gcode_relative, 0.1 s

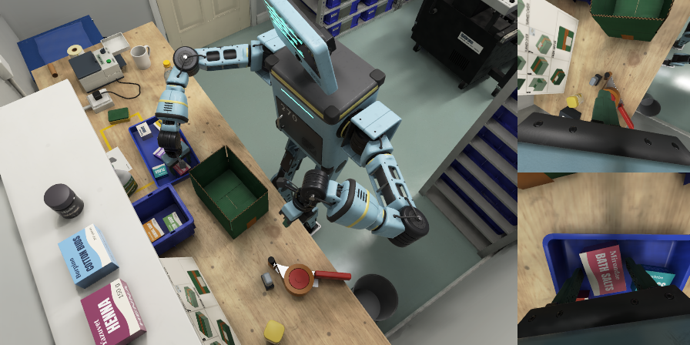R 510 -264 28, -1 0 -100, 100 9 -1, 76. L 405 298 308, 34 -9 -94, -94 0 -34, 0. Base. Camera 722 586 1398, -29 -39 -87, -78 63 -2

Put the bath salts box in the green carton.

T1 G91 G1 X-0.1 Y0.0 Z-1.1 A0.0 B0.1 C-0.3 S44.4
